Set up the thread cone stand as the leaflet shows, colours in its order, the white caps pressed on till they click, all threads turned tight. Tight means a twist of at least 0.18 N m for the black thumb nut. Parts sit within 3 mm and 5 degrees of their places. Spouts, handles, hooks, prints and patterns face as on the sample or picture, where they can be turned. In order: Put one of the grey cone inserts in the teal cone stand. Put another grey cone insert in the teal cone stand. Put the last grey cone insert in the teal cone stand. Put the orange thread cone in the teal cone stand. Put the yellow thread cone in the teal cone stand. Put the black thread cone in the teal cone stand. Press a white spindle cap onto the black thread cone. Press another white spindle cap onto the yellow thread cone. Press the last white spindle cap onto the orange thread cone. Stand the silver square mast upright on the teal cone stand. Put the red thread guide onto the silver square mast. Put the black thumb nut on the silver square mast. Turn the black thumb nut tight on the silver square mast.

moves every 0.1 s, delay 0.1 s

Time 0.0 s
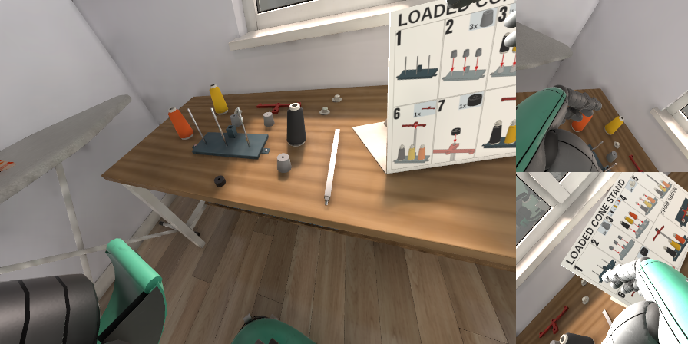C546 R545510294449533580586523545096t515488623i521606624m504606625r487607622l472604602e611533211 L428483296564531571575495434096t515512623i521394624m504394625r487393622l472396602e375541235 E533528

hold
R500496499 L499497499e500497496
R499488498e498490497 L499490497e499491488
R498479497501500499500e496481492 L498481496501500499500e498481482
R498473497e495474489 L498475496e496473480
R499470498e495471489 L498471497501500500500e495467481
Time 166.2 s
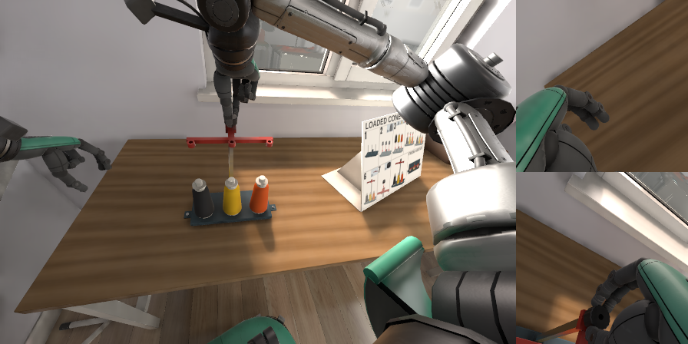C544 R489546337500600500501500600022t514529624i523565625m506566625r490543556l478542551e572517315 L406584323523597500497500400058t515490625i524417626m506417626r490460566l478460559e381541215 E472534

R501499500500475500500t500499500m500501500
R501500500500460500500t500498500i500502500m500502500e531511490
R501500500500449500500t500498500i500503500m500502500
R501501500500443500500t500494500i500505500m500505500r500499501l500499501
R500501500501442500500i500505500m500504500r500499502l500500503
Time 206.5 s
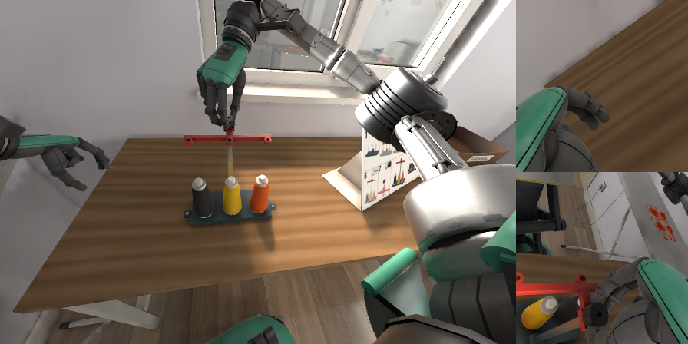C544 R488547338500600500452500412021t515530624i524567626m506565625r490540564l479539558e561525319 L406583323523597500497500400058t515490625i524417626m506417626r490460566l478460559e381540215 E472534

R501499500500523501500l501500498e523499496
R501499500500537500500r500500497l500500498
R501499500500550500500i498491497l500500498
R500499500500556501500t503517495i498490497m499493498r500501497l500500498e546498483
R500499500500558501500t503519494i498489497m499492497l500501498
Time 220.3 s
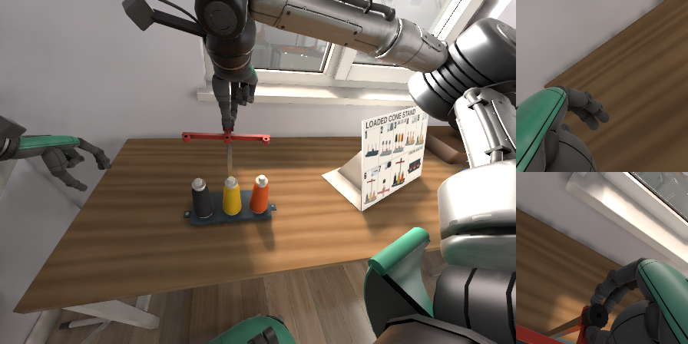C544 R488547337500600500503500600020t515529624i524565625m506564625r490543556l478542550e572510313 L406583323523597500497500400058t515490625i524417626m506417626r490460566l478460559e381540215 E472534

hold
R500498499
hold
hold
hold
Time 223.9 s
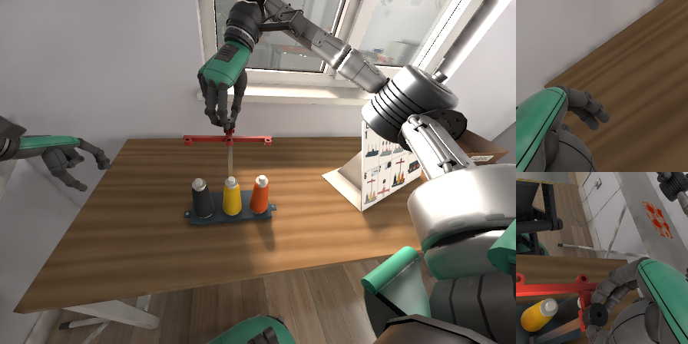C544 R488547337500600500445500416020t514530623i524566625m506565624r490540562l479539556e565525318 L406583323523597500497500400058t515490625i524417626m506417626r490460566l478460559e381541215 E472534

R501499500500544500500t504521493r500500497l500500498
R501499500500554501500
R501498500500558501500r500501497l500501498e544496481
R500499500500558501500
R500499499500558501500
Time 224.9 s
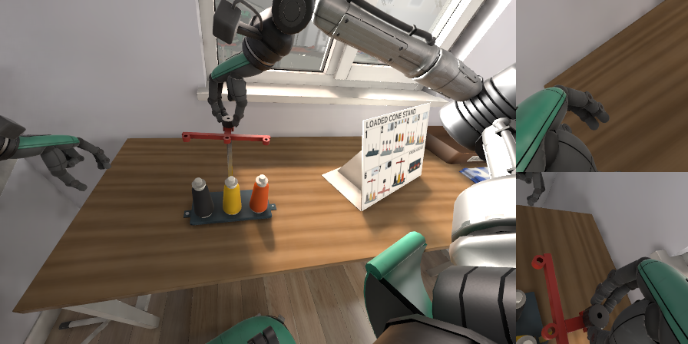C544 R488547337500600499435501576020t512530623i524565625m506566624r490541557l478541552e585516309 L406583323523597499497500400058t515490625i524417626m506417626r490460566l478460559e381540215 E472534

R499499500500559500500e459477512
R499498500501547500500t510521493m500488496r500501499
R500499499500495500500t513521493
hold
Rt515521493m499488495
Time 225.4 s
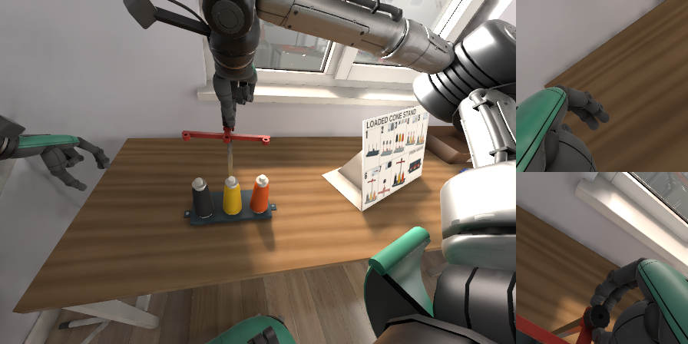C544 R488547337499600499488501599020t508531623i524564625m506566625r490543556l478542551e576512312 L406583323523597500497500400058t515490625i524417626m506417626r490460566l478460559e382540215 E472534

hold
hold
hold
hold
R501500500500502500500t512522492i497488496m500490496
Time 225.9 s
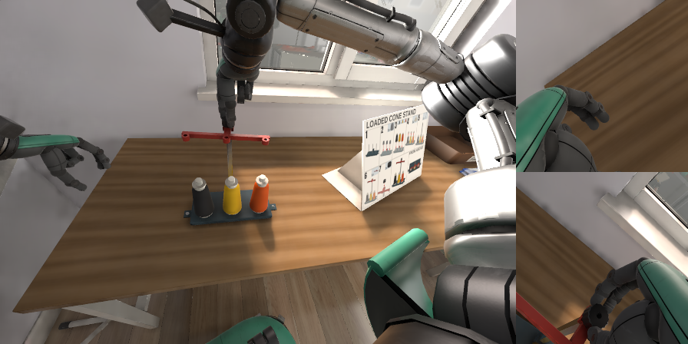C544 R488547337499600499476501597020t512530624i524565625m506565624r490543556l478542551e579513312 L406583323523597500497500400058t515490625i524417626m506417626r490460566l478460559e381540215 E472534

R501500500500504500500t512527490i497485495m500487495
R501499500500506500500t512528489
R501499501500507500500m499487494
R501499501500510500500t513529488
R500499500500513500500
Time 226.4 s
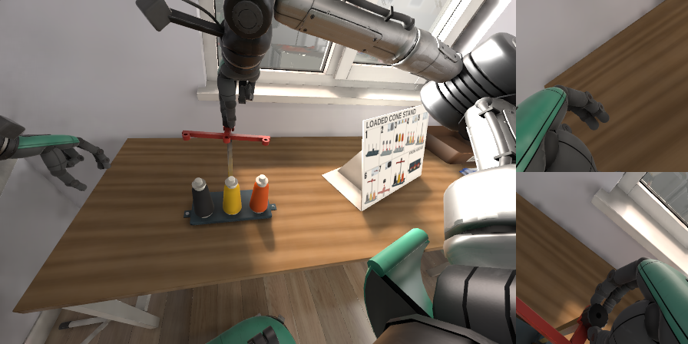C544 R488547337499600499482501598020t512530624i524565625m506565624r490543556l478542551e578513312 L406583323523597500497500400058t515490625i524417626m506417626r490460566l478460559e381540215 E472534

R499499499500514500500
R499499500500514500500i496484494
R500499500500514500500e489492501
R500499500500514500500
R500499500500512500500t516528488m500488495
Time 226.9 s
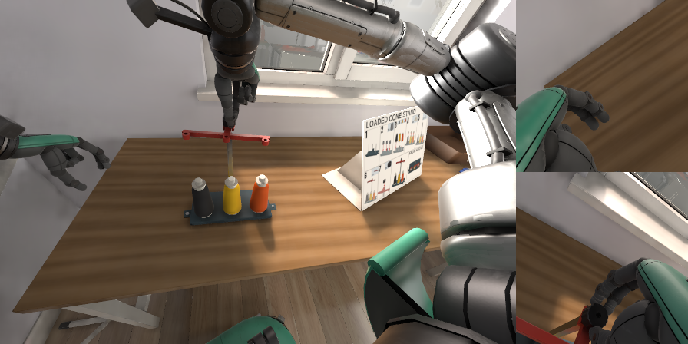C544 R488547337498600499504501600019t511531623i524565625m505564624r490543556l478542551e573510313 L406583323523597500497500400058t515490625i524417626m506417626r490460566l478460559e381540215 E472534

R500499500500508500500
R500499499500506499500
R500500500500499500500t518529488
hold
hold
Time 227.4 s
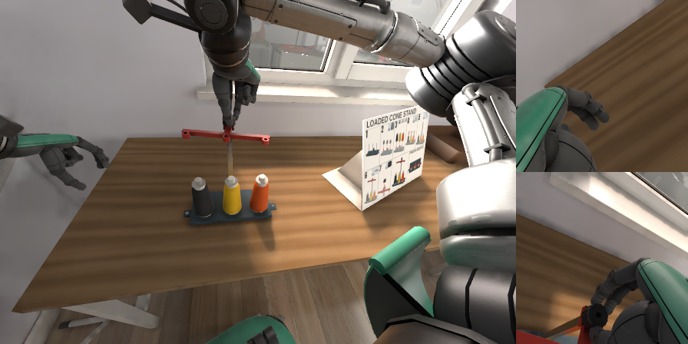C544 R489547337498600500513501599019t511531623i524565625m505563624r490543556l478542551e571509313 L406582323523597500497500400058t515490625i524417626m506417626r490460566l478460559e381540215 E472534

hold
hold
R500499500500497500500t518527489i497485495m500490496
R500499500500492500500t517525490i497486495m500491496
R501499500500488500500t515523491i497487496m500492497
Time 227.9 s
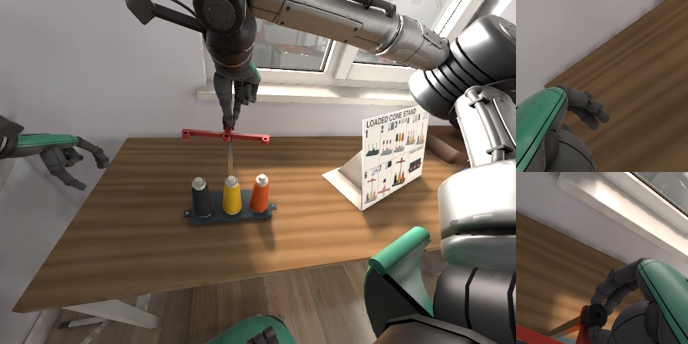C544 R489547337498600499507501600019t513530624i523566625m505563624r490543556l478542551e572510313 L406583323523597500497500400058t515490625i524417626m506417626r490460566l478460559e381540215 E472534

R501499500500486500500t514521492m500493497
R500499500500485500500t513521493m501494498
R500499500500485500500t511520493
R500499500500485500500t509519494i498486496m500495499
R501500499500485500500i498487496
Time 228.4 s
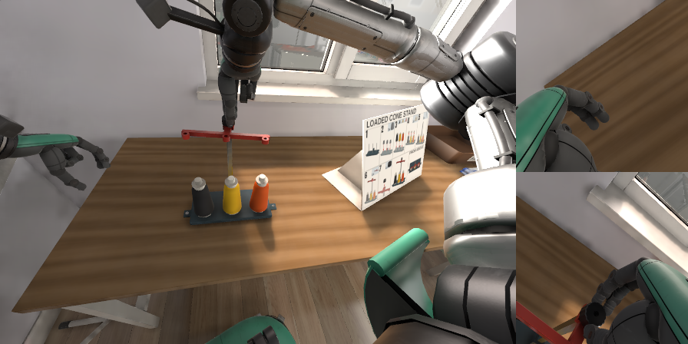C544 R489547337499600499479501598020t518530624i523567625m506562624r490543556l478542551e579513311 L406583323523597500497500400058t515490625i524417626m506417626r490460566l478460559e381540215 E472534

R501500499500487500500t506519494m500497499
R500499499500490500500t505518494e510501496
R500499500500494500500t503518494i499486496
hold
Rt500517495
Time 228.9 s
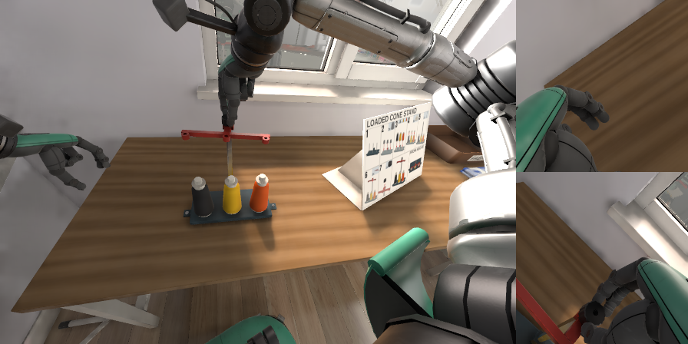C544 R489546337499600499464501593019t521530624i523568625m506561624r490543556l478542551e583514310 L406582323523597500497500400058t515490625i524417626m506417626r490460566l478460559e381540215 E472534

Rt499514495i499487496m500499499
Rt499511497i499489497m500501500
R500500499500499500500t499511497
R501500500500497500500
R501499500500495500500i499490497m501500500
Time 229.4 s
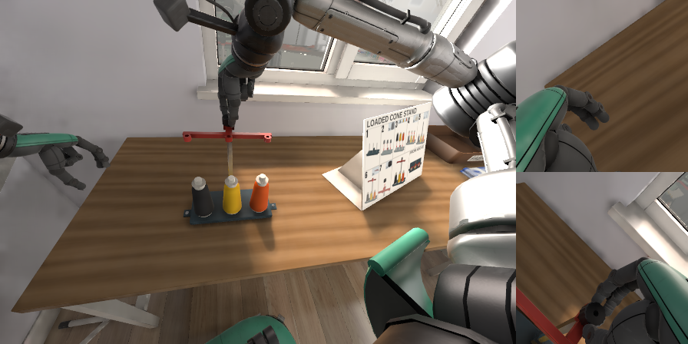C544 R489546337499600499463501593021t518529624i523567625m505562624r490543556l478542551e583515310 L406582323523597500497500400058t515490625i524417626m506417626r490460566l478460559e381540215 E472534

R501499500500495500500
R501500500500496500500
R501500500500497500500t499512497
Ri499489497
Rt498514496i498488497m500498500
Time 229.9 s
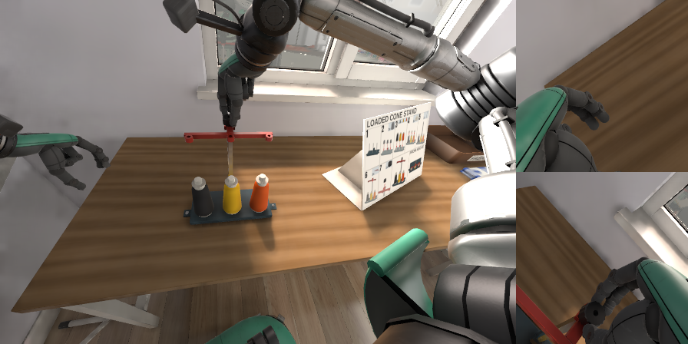C544 R490546337499600499457501590021t518530624i523568625m506562624r490543556l478542551e584515309 L406582323523597500497500400058t515490625i524417626m506417626r490460566l478460559e381540215 E472534

Rt498516495i498487497m500497499
Rt498517494i498486496
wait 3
R501500499
hold
Rt497516495
hold
hold
Rt498508497i499493498m500498499
Rt501500500i500500501m501500500
Rt500499500i500501500m500501500
Rt500499500i500502500m500502500
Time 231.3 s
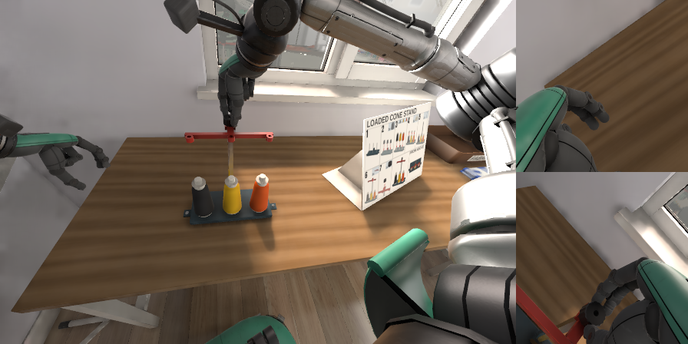C544 R490546337499600499457501590021t518529624i523568626m506562624r490543556l478542551e585515309 L406582323523597500497500400058t515490625i524417626m506417626r490460566l478460559e381540215 E472534

Rt499498500i500502499m500503500
Rt499497500i500502500m500504500
Rt499495500i500504500m500507501r500500503l501498502
Rt498495500i500502500r500499503l500499502
Ri501500500m500504501r500498507l501498506
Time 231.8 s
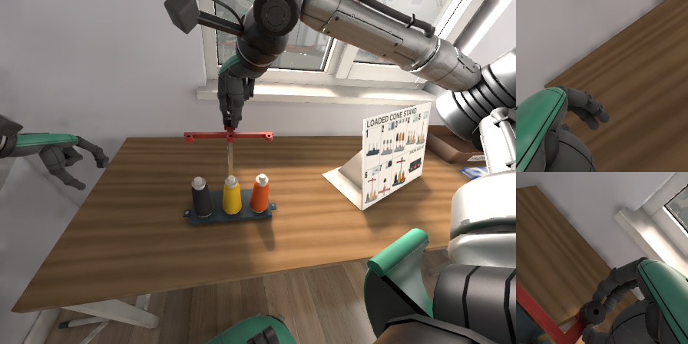C544 R490547337499600498457501590029t517526624i523572626m506567624r490543556l478542551e585516309 L406582323523597500497500400058t515490625i524417626m506417626r490460566l478460559e381540215 E472534

Ri500499500r500499504l500500504
R500496500i500499500l500499502
R501490500499502501500m500501500r500500502l500500502
R504481499499505503500
R508472497498508505500r500500502
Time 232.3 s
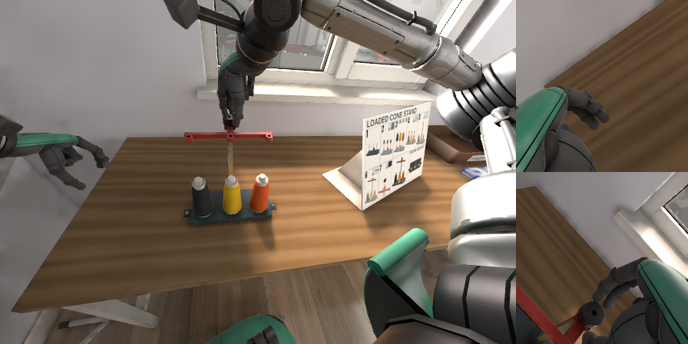C544 R490544337498600498459501591035t516522624i524572626m506572625r490541563l478540557e585515309 L406582323523597500497500400058t515490625i524417626m506417626r490460566l478460559e381540215 E472534

R515469494498511506500r500500502l500500502
R524471491498513507500t499500500
R532477489498515508500
R537483488497516509500r500499501l501499501
R538490488498516510500
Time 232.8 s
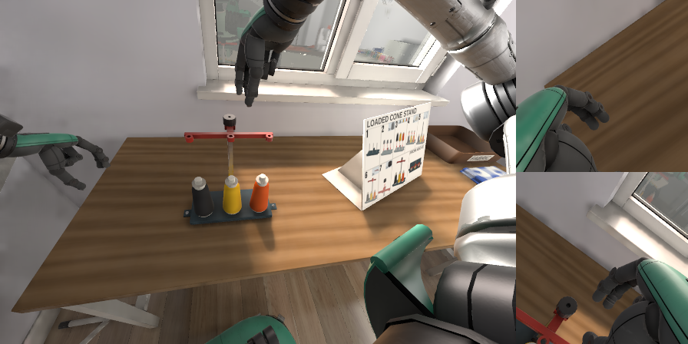C544 R501530333485599497480500598035t515522624i524572626m506572625r490541565l478540559e594515303 L406582323523597500497500400058t515490625i524417626m506417626r490460566l478460559e381540215 E472534

R537495489498516511500
R538498490499515512500
R542500492499513511500
R541500493500511509500
R535499493500510507500
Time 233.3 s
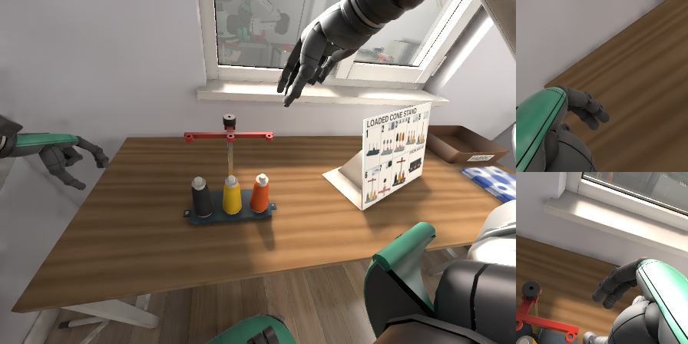C544 R518528329466594501504500600035t515522624i524572626m506572625r490540566l479539560e608523292 L406582323523597500497500400058t515490625i524417626m506417626r490460566l478460559e381540215 E472534

R526499494500508505500
R517499496500505504500
R509499498500503502500
hold
hold
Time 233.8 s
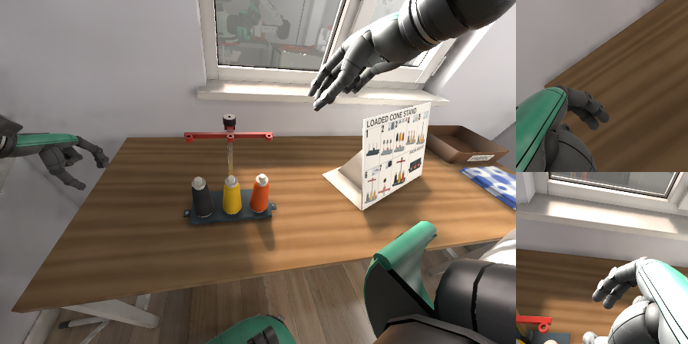C544 R530528327458591506516501599035t515522624i524572626m506572625r490540566l479539560e615531281 L406582323523597500497500400058t515490625i524417626m506417626r490460566l478460559e381540215 E472534

hold
hold
hold
hold
hold
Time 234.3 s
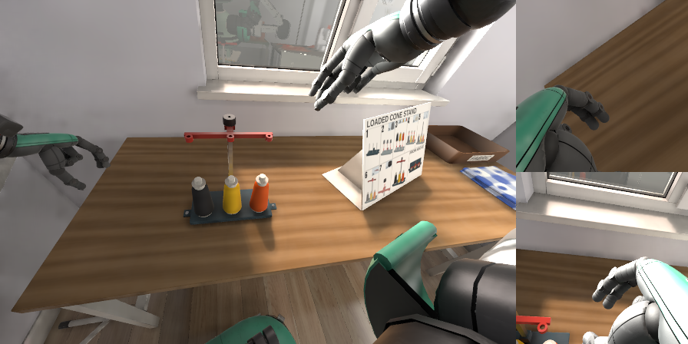C544 R530528327458591506517501599035t515522624i524572626m506572625r490540566l479539560e615531281 L406582323523597500497500400058t515490625i524417626m506417626r490460566l478460559e381540215 E472534

hold
hold
hold
hold
hold
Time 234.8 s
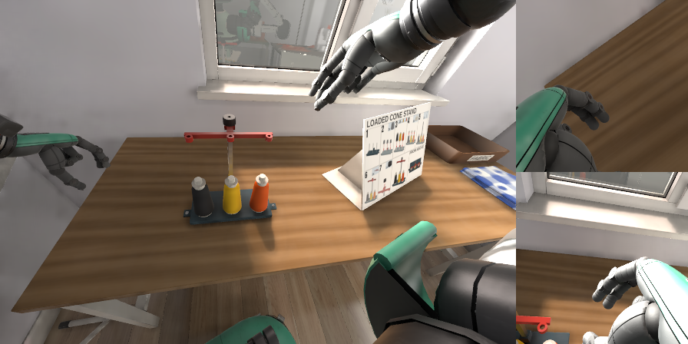C544 R530528327458591506516501599035t515522624i524572626m506572625r490540566l479539560e615531281 L406582323523597500497500400058t515490625i524417626m506417626r490460566l478460559e381540215 E472534

done
